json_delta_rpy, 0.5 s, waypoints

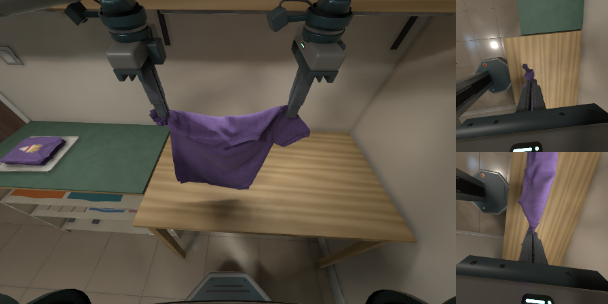R 495 -160 445, 10 0 -99, 99 -1 10, 3. L 500 166 445, 10 -1 -99, 99 -2 10, 4. Base. Head 0 48. Camera 135 0 694, 67 0 -75, 0 -100 0

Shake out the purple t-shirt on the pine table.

{"right": {"position": {"x": 38.4, "y": 13.8, "z": -35.7}, "rotation": {"roll": -1.1, "pitch": -18.8, "yaw": -3.9}, "grip": 0.01}, "left": {"position": {"x": 59.7, "y": 12.0, "z": -35.6}, "rotation": {"roll": -0.8, "pitch": -18.9, "yaw": -3.4}, "grip": 0.04}, "base": {"forward": 0.1, "left": 0.0, "turn_left": 0.0}, "head": {"pan": 0.1, "tilt": 0.0}}
